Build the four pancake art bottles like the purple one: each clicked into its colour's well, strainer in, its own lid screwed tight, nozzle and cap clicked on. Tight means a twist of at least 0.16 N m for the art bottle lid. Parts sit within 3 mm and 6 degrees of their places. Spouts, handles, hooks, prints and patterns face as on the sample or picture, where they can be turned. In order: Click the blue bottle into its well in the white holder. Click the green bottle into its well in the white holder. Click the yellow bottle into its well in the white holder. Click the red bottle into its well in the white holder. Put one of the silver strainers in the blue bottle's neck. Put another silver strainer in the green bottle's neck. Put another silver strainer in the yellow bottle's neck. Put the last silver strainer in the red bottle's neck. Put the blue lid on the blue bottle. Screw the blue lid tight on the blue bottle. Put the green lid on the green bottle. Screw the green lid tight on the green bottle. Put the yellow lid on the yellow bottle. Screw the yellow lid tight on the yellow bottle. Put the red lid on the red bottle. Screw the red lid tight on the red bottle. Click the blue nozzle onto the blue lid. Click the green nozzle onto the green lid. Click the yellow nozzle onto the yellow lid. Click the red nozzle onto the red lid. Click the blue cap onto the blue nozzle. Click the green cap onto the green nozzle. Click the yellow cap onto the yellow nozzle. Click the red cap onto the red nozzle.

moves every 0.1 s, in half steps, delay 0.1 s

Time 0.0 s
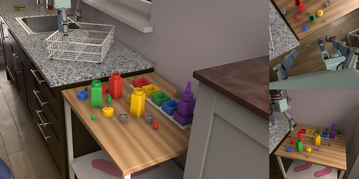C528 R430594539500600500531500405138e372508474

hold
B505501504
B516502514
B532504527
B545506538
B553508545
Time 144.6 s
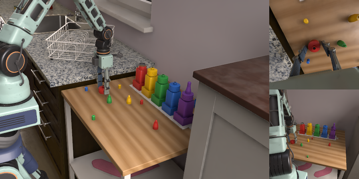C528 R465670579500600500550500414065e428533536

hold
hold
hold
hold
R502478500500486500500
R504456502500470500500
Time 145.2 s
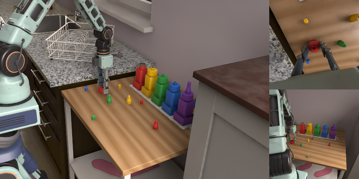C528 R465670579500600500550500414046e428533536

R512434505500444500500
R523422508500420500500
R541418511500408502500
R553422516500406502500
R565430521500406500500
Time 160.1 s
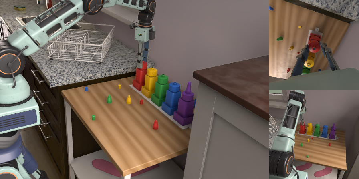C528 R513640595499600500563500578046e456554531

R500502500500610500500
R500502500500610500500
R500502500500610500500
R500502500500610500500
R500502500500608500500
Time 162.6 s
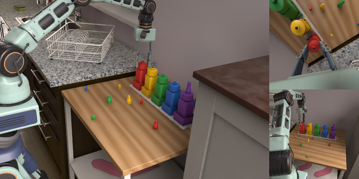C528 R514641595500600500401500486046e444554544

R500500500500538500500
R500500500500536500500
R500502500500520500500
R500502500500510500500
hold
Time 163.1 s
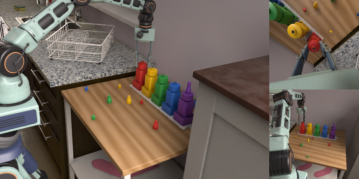C528 R514641595500600500400500506045e444554544

R500502498500506500504
hold
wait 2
R500502498498504500515
hold
R500500502500504500500
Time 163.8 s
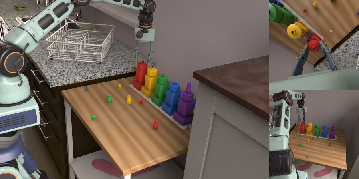C528 R514641595500600500400500507048e444555544

R500498502
hold
hold
R500484500
R502466500500498500500
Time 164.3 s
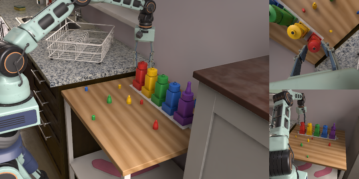C528 R514640595500600500400500509060e444554544

R506448494498488498500
R517442489496478494496
R534446477497472492500
R553458464497470492488
R564478455495468492500
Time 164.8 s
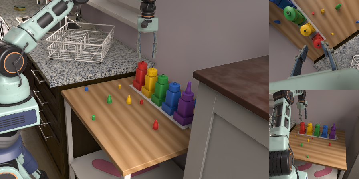C528 R519628591505600498400504492055e444552542

R568494451493468491490
R568508453493468491500
R568514453493468491500
R568518453493468491500
R568522453493470491500
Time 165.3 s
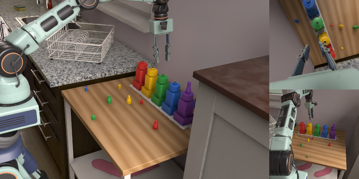C528 R539628577514599495409511459040e454557536

R568524455493470491500
R566528455491468491500
R566530455489468491500
R566532455489470491500
R564538457489470493500
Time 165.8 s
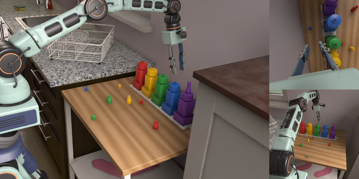C528 R558636565523597491426512434040e463566531

R559542459489470493500
R557548462489470493500
R553554466489468493500
R542560473487468493500
R530558480487470493500
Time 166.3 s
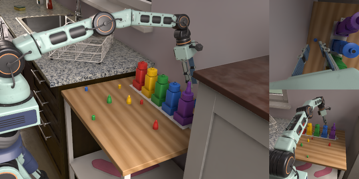C528 R572650555532594489449507414040e470578527

R517548489487470493500
R508538497487472493500
R502520500490484495500
R500506500
R500500498500500500500
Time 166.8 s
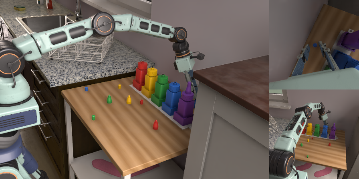C528 R574658554538592486466500406040e468578529

R500500500
hold
hold
R500520500
R500540502
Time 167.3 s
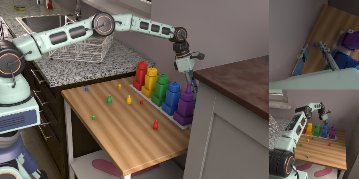C528 R574659554538592487466500406040e469578529

R500552502
R502548502
R500532500
R500518498
hold
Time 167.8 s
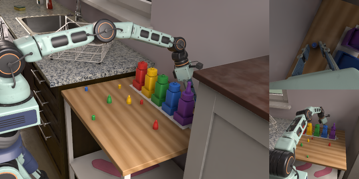C528 R574670554538592487466500406040e469584529

hold
hold
R500500500500500500460
hold
hold
hold
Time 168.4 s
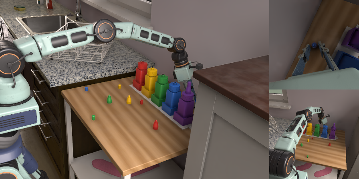C528 R574670554538592487466500406023e469584529

hold
hold
hold
hold
R500482500500496500500
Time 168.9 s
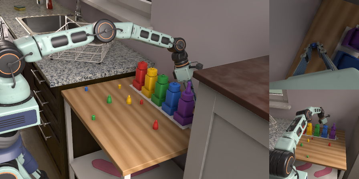C528 R574670554538592487466500406022e469584529

R500460500500490500500
R498436502500480500500
R496424500500474500500
R492412495500470500500e479414484
R487408493500468502500e476416478
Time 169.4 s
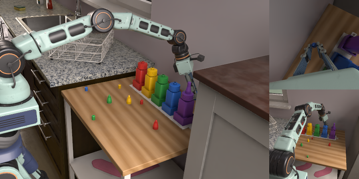C528 R574658554540591492479501402021e467572528

R481408490500468502500
R475414486500470502500
R462418479500468500500
R448428472500468500500
R437448463500468502500
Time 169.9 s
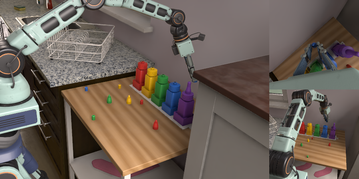C528 R566632550541591506512501401021e456542517

R429468458500468502500
R427486458500468502500
R429498460500468502500
R448514470500468502500
R469524484500472502500
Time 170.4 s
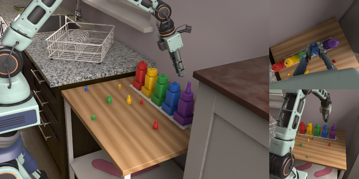C528 R548626539537591518541501409021e445526501

R487518493500482502500
R496506498
hold
hold
hold
hold
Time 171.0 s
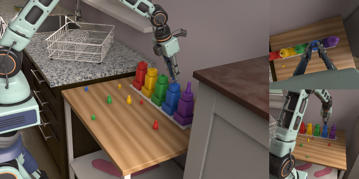C528 R545629538535591521551501414021e446526498

R500502500
hold
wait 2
R500510498
R500522498
R500526498498500500500
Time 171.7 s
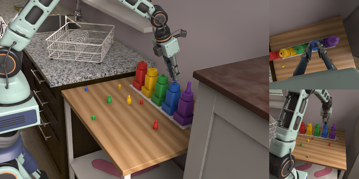C528 R545630537535591521551501414021e447526498

R500522498
R498524500500500502500
R496532498500500504500
R496538498
R496540500498500506500
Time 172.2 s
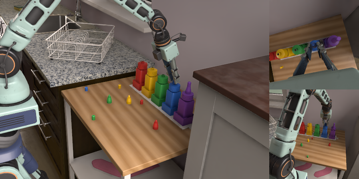C528 R545633537536591522551500414021e447527498

R496540500
hold
R496534500
hold
R496532500
R496524500
R498516500
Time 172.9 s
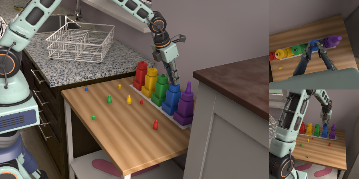C528 R545634537536591521551500414021e448527499

R498510500498500504500
R500504500
R500500500500500502500
R500496500
hold
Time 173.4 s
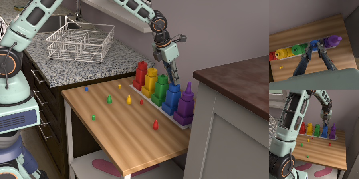C528 R545634537535591521551501414021e448527499

hold
R500496500500500498514
hold
hold
hold
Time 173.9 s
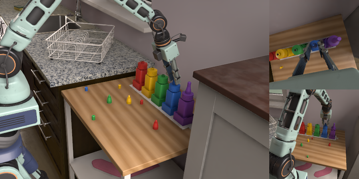C528 R545633537535591521551500414036e447527499

hold
hold
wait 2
R500478500
R494456502500500502500
R471446508498500506500
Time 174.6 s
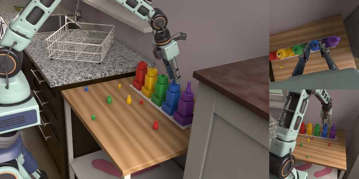C528 R545629537535591521551500414036e446526498

R443452516495500510500
R420482522493500511500
R404512524493500511505
R402536524491500513500
R404542524493500513505
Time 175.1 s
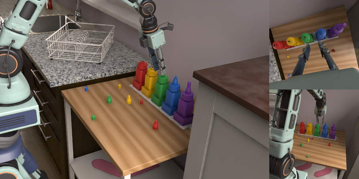C528 R524626542526595515551500414041e434519501

R404548524493500513500
R406550523493500513500
R408552525493500513500
R410554525493500513500
R408556523493500513500
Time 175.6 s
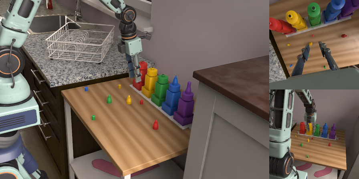C528 R498640549515598509551500414042e428517506

R410558521493500513500
R418558522493500513500
R424558520493500513500
R443554514493500513500
R463544507493500511500
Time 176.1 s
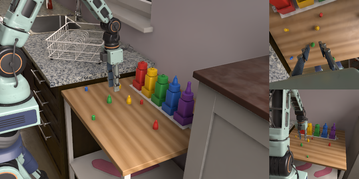C528 R477656553503600502550500414042e429521514

R484524505497500508500
hold
hold
hold
R500522500
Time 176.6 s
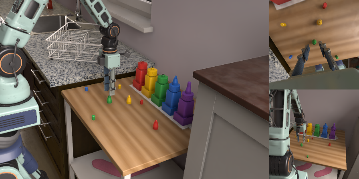C528 R475659554500600500550500414042e431522516

R500542500
R500552500
R500546500
R500532500
R502516500
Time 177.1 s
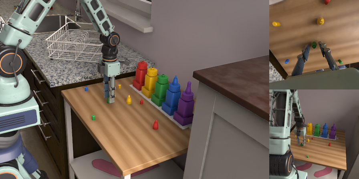C528 R475670554500600500550500414042e437528521

hold
R500500500
R500500500500500500460
R500500500500500500460
R500500500500500500460
hold
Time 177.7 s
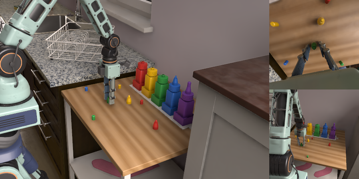C528 R475670554500600500550500414034e437528521

hold
hold
hold
hold
R504478500
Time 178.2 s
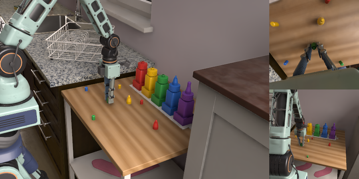C528 R475670554500600500550500414023e437528521

R510456501
R528436500
R548428502
R568428501
R578434502
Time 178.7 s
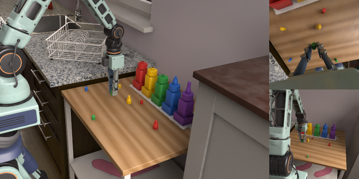C528 R481658554500600501551501414023e434524516

R586440503
R590444505
R592448505
R592450503
R594452503
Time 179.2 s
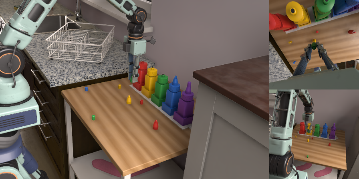C528 R507640556499600500551501414023e443529514

R594454503
R594460505
R590468505
R572486504
R552502502
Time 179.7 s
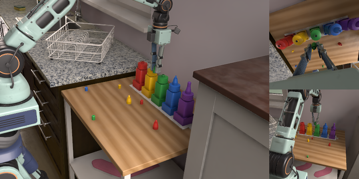C528 R531629557499600500550501414022e457543517

R526506502
hold
hold
hold
R502512502
